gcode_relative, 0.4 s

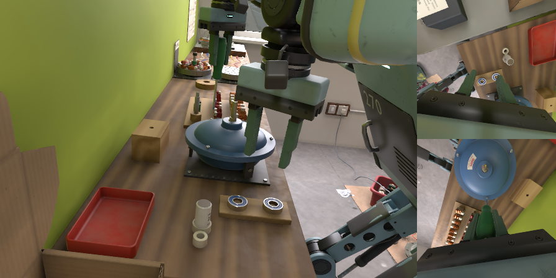R 489 -121 238, 0 0 -100, 77 64 0, 27. L 401 268 183, 1 0 -100, 87 -50 1, 45. Base. Camera 484 689 387, 1 -91 -42, -99 -5 9

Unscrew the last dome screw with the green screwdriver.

T1 G91 G1 X2.0 Y0.1 Z0.4 A0.0 B0.0 C-46.6 S0.0
